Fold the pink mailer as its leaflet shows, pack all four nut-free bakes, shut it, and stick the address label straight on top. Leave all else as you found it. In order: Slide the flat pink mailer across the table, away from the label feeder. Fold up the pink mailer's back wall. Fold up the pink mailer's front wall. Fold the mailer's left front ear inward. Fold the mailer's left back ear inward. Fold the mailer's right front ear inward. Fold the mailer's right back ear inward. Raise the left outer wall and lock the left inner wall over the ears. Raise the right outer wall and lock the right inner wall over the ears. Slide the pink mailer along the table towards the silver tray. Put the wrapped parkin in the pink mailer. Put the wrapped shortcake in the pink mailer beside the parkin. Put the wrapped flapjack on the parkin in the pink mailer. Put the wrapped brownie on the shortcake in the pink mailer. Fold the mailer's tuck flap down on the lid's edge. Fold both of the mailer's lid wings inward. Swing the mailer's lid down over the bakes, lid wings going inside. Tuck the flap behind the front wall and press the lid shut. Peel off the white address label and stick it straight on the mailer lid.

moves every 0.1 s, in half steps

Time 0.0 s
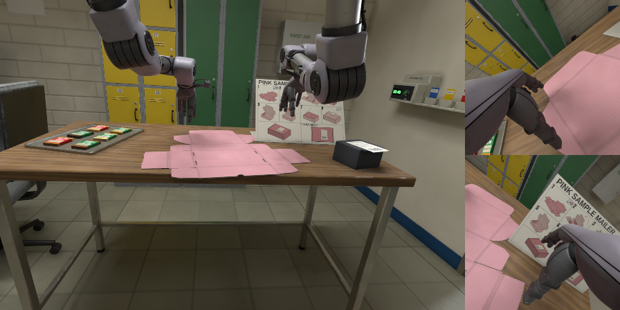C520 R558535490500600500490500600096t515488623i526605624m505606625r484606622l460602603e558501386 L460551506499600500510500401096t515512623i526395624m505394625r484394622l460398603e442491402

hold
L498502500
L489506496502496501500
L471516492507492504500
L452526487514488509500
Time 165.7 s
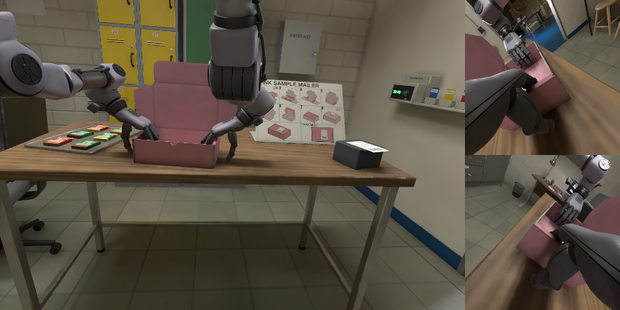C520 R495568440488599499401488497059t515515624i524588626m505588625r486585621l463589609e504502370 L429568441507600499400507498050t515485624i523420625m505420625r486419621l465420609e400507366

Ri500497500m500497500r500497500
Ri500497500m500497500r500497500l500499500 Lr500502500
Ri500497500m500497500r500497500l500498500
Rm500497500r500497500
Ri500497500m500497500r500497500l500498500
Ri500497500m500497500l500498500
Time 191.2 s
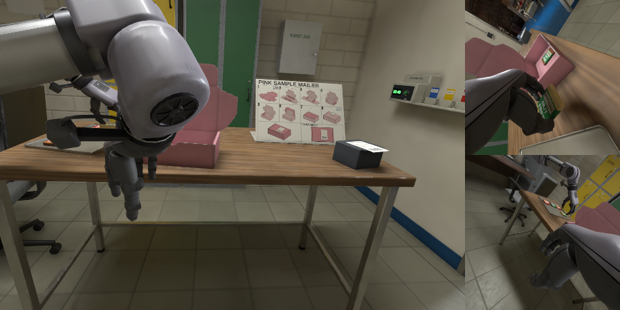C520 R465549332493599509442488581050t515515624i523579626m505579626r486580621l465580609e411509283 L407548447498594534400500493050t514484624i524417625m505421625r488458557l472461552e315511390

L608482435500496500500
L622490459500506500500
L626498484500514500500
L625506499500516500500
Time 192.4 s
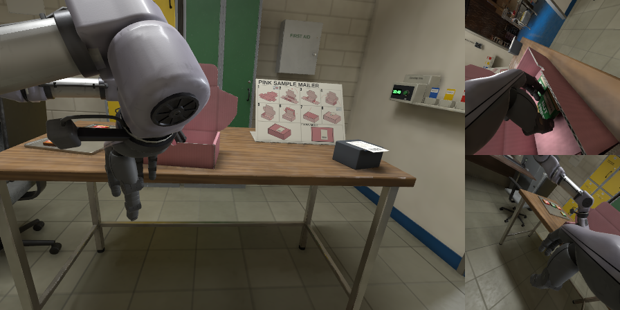C520 R465549332493599509442488581050t515515624i523579626m505579626r486580621l465580609e411509283 L452566442501594534400500504050t514484624i524417625m505421625r488458557l472461552e363509383

L498522500
L498508500
hold
hold
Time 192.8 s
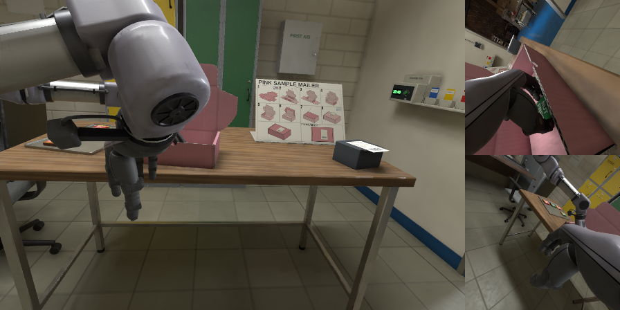C520 R466549332493599509442488581050t515515624i523579626m505579626r486580621l465580609e411509283 L452568442501594534400500504050t514484624i524417625m505421625r488458557l472461552e363509383

Lt501494499i500503500m500501500r500499500
Lt500498500i500501500r500499500
Lt500501500i500499500m500499500r500501500
Lr500501500
Lt500501500i500499500m500499500
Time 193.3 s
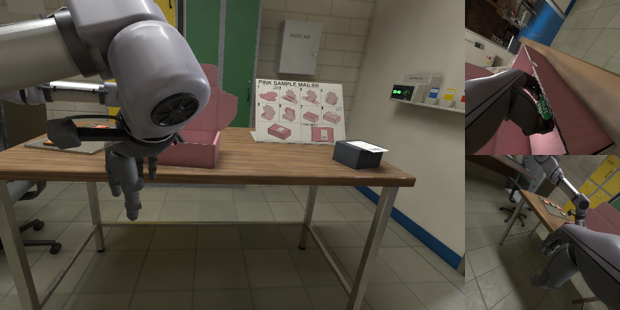C520 R466549332493599509442488581050t515515624i523579626m505579626r486580621l465580609e411509283 L452569442501594534400500504052t514485624i524416625m505420624r488459557l472461552e362509383

Lt500501500i500499500m500498500
Lt500503500i500497500m500496500
Lt500508500i501494500m500493500r500500502l500501502
Lt501511500i501491500m500490500r500501505l500501504
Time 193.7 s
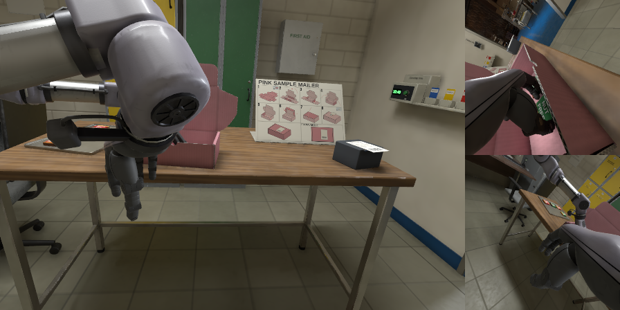C520 R466549332493599509442488581050t515515624i523579626m505579626r486580621l465580609e411509283 L452569442501594534400500504059t514488624i524413625m505416624r488459558l473461553e362509383

Lt501513500i501490500m500489500r500501506l500501505
Lt500512500i501492501m500488501r500501506l500501505
Lt500512500i501491500m500489501
Lt500511499m500489500
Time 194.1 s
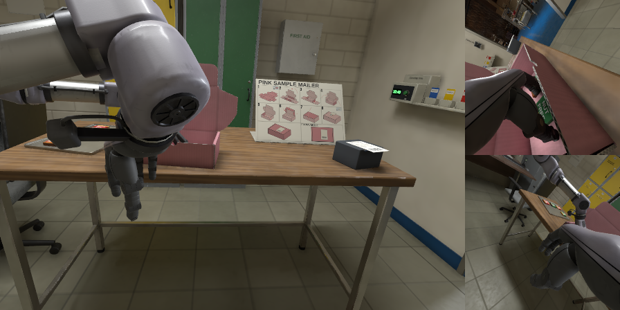C520 R465549332493599509442488581050t515515624i523579626m505579626r486580621l465580609e411509283 L452569442501594534400500504088t515504624i525401626m505402625r489460565l473463559e362509383

Li501494499r500500501l500500501
Lt500504499m500496500
hold
hold
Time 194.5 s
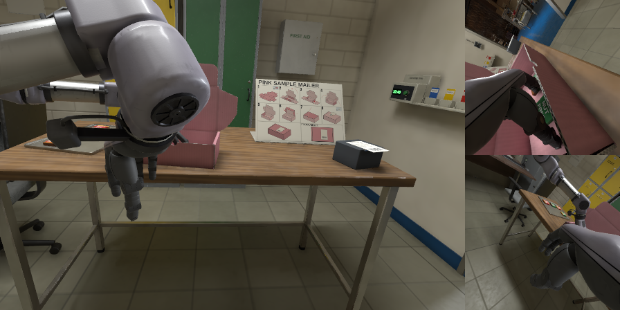C520 R465549332493599509442488581050t515515624i523579626m505579626r486580621l465580609e411509283 L452568442501594534400500504096t515512623i526395624m505394625r489460566l473463559e362509383

hold
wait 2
L500494500
L500464498
L495430495
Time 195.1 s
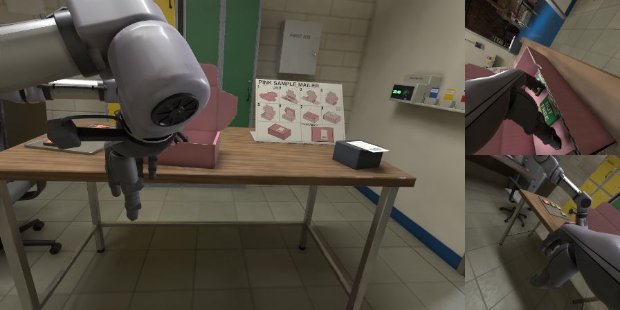C520 R465549332493599509442488581050t515515624i523579626m505579626r486580621l465580609e411509283 L452564442501594534400500504096t515512623i526395624m505394625r489460566l473463559e362509383

L481414488
L463416482500498500500
L435430478500494500500
L411448482500488500500
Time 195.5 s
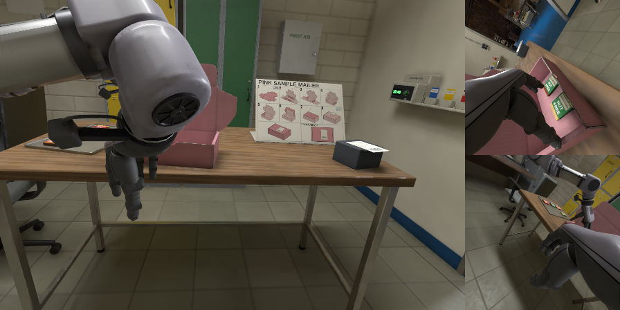C520 R466549332493599509442488581050t515515624i523579626m505579626r486580621l465580609e411509283 L442548438501594535400501501096t515512623i526395624m505394625r489460566l473463559e355512378

L389472490499484502500
L374490499499484502500
L372504514499488502500
L375510528498494500500
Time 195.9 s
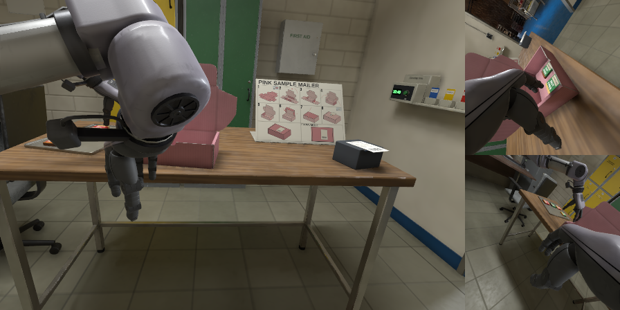C520 R466549332493599509442488581050t515515624i523579626m505579626r486580621l465580609e411509283 L417546439497594534400500491096t515512623i526395624m505394625r489460566l473463559e334515376

L380512549498504500500
L390516565498514500500
L401518583496518501500
L414520595496520501500
